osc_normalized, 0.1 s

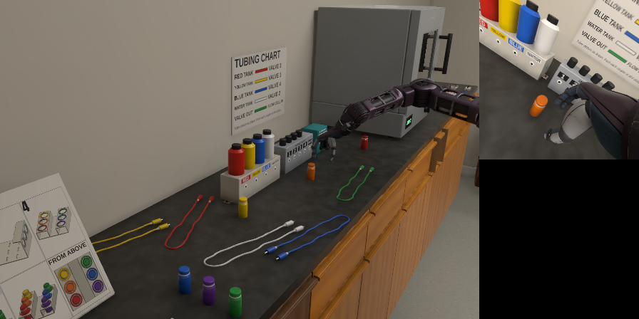R 624 13 81, 0 20 -98, 100 0 0, 46, tips 13 10 105, 20 68 105, 5 69 105, -8 34 55, -18 33 49. Base. Camera 3 1482 653, 52 -78 -35, -83 -56 1

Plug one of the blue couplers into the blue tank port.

[0.036, 0.046, -0.006, 0.000, 0.000, 0.000, -0.14, 0.000, 0.000, 0.000, 0.000, 0.000, 0.000, 0.000, 0.000, 0.000, 0.000, 0.000, 0.000, 0.000, 0.000, 0.000, 0.000, 0.000, 0.000]
